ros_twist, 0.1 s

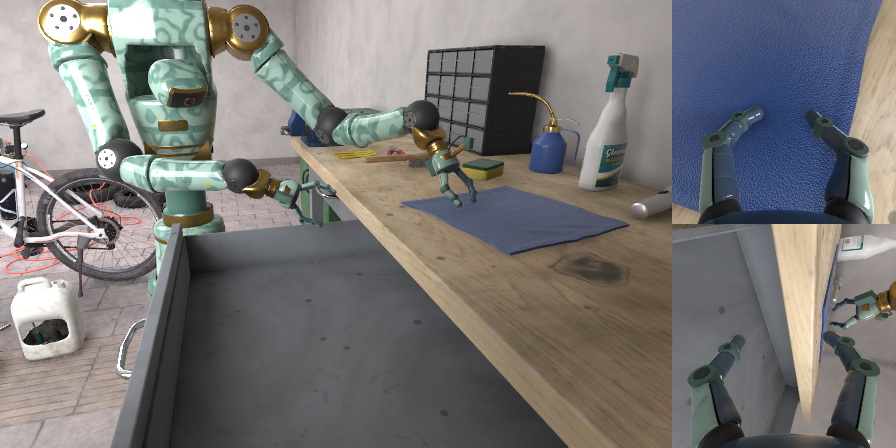R 285 283 889, 21 90 -38, 9 37 93, 60, tips 0 -36 97, 0 35 97. L 417 510 926, 59 27 -76, 42 -91 0, 32, tips 0 22 96, 0 -21 97. Camera 1056 104 1152, -91 24 -35, 25 97 0

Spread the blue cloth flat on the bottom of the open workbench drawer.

right_twist: {linear: {x: 0.000, y: 0.000, z: 0.000}, angular: {x: 0.00, y: 0.00, z: 0.00}}
right_gripper: {position: 0.060}
right_thumb: {thumb_x: 0.000, thumb_y: 0.000, thumb_z: 0.000}
right_index: {index_x: 0.000, index_y: 0.000, index_z: 0.000}
left_twist: {linear: {x: 0.000, y: 0.000, z: -0.029}, angular: {x: 0.00, y: 0.00, z: 0.00}}
left_gripper: {position: 0.032}
left_thumb: {thumb_x: 0.000, thumb_y: 0.000, thumb_z: 0.000}
left_index: {index_x: 0.000, index_y: 0.000, index_z: 0.000}
